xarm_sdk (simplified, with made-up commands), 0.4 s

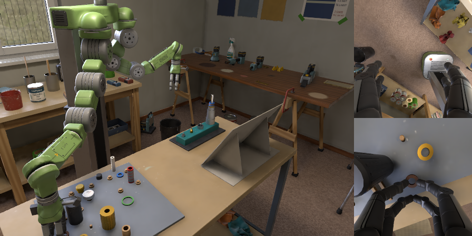R 139 -767 32, 0 0 -100, 43 -90 0, 14, tips 19 -15 147, 18 15 146, -18 6 143, -18 -5 144. L 345 399 168, 0 0 -100, 0 -100 0, 126, tips 18 74 147, 18 -74 147, -18 -74 147, -18 74 147. Base. Camera 597 -1294 751, -12 89 -44, 99 15 2
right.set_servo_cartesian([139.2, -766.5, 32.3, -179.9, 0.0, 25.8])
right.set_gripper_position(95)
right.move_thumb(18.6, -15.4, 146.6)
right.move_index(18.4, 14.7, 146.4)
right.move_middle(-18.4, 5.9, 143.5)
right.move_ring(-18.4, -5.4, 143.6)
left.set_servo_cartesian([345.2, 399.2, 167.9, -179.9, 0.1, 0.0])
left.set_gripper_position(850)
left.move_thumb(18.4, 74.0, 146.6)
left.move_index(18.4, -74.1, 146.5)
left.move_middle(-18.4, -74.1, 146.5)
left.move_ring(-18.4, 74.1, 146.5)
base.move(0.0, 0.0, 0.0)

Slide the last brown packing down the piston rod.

right.set_servo_cartesian([175.1, -752.7, 108.6, -179.9, 0.1, 25.7])
right.set_gripper_position(0)
right.move_thumb(18.7, -1.5, 140.6)
right.move_index(18.4, -5.3, 137.4)
right.move_middle(-18.4, -4.9, 138.4)
right.move_ring(-18.4, 5.3, 138.5)
left.set_servo_cartesian([345.0, 399.7, 167.8, -180.0, 0.0, 0.0])
base.move(-0.1, -0.2, 0.0)
